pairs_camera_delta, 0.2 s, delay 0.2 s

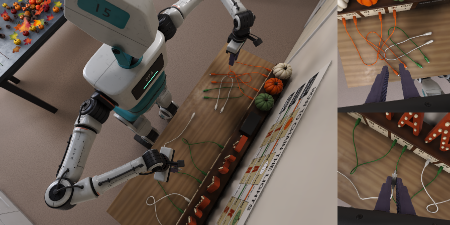R 31 256 911, 34 35 87, -23 93 -29, 11. L 328 -265 1007, 14 36 92, -57 79 -22, 26. Base. Camera 1123, -9 -32 -94

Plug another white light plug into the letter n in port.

R: position x=+25 y=+83 z=+71 rotation rx=+1.4 ry=+5.9 rz=+17.7 grip=-11 | L: position x=+0 y=+0 z=+0 | base forward=+0 left=+0 turn_left=+0.0
